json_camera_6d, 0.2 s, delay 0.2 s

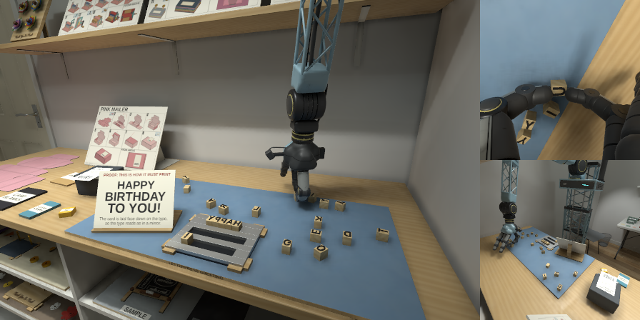R 180 103 760, 4 90 44, 2 -44 90, 17, tips 0 -23 157, 30 116 164, 0 17 160, -30 115 165. Camera 374, -3 -95 -31
{"arm": {"position": [0.180, 0.103, 0.760], "rotation": [-0.999, 0.021, 0.036, 0.023, -0.445, 0.895], "gripper": 0.017, "thumb": [0.000, -0.023, 0.157], "index": [0.030, 0.116, 0.164], "middle": [0.000, 0.017, 0.160], "ring": [-0.030, 0.115, 0.165]}}

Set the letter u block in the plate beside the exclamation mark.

{"arm": {"position": [0.163, 0.068, 0.736], "rotation": [-0.999, 0.040, -0.020, -0.036, -0.443, 0.896], "gripper": 0.014, "thumb": [0.000, -0.021, 0.157], "index": [0.030, 0.114, 0.165], "middle": [0.000, 0.016, 0.159], "ring": [-0.030, 0.113, 0.166]}}
